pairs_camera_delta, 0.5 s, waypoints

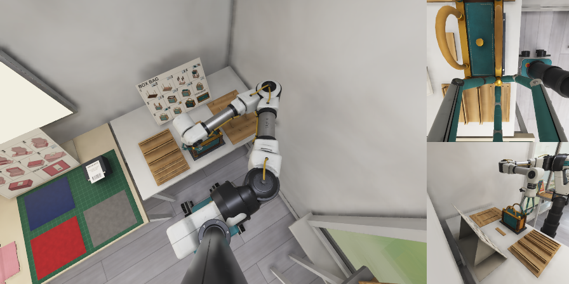R -112 29 1023, 2 34 94, 0 94 -34, 14, tips 0 -12 198, 12 8 198, -12 7 199. Base. Camera 1116, 0 -36 -93

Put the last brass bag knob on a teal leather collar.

position x=-1 y=+2 z=+0 rotation rx=+7.2 ry=+11.4 rz=-10.7 grip=+7 thumb thumb_x=+0 thumb_y=-3 thumb_z=+0 index index_x=+2 index_y=+2 index_z=+0 middle middle_x=-2 middle_y=+1 middle_z=+0 | base forward=+1 left=+0 turn_left=+0.0
